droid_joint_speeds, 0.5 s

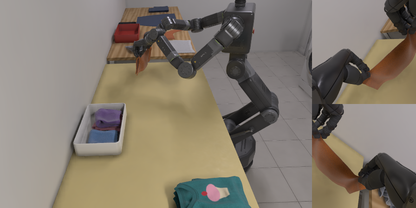R joints 67 14 -64 85 24 -71 47, 613 11 180, 25 0 -97, 93 27 24, 0, tips 16 35 124, 22 49 125, 3 48 126, -13 47 121, -28 49 109. L joints 42 20 -21 98 21 -78 12, 607 181 180, 25 0 -97, -95 21 -24, 0, tips 18 -37 125, 22 -52 126, 8 -50 126, -13 -47 122, -28 -49 109. Torso joints 303. Base. Camera -77 1695 823, 30 -79 -53, -94 -34 -3

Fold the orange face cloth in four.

[-0.11, -0.06, -0.07, 0.34, -0.46, -0.58, 0.49, 1.00, 0.000, 0.000, 0.000, 0.000, 0.000, 0.000, 0.000, 0.000, 0.000, 0.000, 0.000, 0.000, 0.000, 0.000, 0.000, -0.04, 0.11, 0.03, -0.03, 0.46, 0.26, -0.45, 1.00, 0.000, 0.000, 0.000, 0.000, 0.000, 0.000, 0.000, 0.000, 0.000, 0.000, 0.000, 0.000, 0.000, 0.000, 0.000, 0.000, 0.000, 0.000, 0.000]
